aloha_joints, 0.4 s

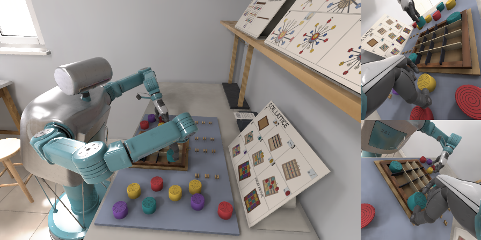R joints 127 33 -92 67 135 -91 -74, 605 -161 94, 0 0 -100, -37 93 0, 25, tips 17 19 107, 16 74 108, 6 44 65. L joints 126 56 -87 130 84 -65 36, 506 132 50, 0 0 -100, -73 68 0, 32, tips 15 -14 109, 15 -80 110, 6 -44 74. Torso joints 72. Base. Camera 690 -771 616, -8 86 -51, 100 10 1
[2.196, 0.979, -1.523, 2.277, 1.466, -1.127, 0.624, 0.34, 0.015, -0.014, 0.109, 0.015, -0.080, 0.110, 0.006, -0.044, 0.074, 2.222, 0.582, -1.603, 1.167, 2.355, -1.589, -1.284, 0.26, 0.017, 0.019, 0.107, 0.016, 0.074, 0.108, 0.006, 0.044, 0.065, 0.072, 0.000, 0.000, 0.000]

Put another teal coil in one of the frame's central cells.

[2.195, 0.979, -1.524, 2.277, 1.465, -1.127, 0.624, 0.34, 0.015, -0.014, 0.109, 0.015, -0.080, 0.110, 0.006, -0.044, 0.074, 2.244, 0.531, -1.614, 1.391, 2.364, -1.395, -1.085, 0.10, 0.017, 0.025, 0.105, 0.017, 0.068, 0.106, 0.006, 0.045, 0.063, 0.072, 0.000, 0.000, 0.000]
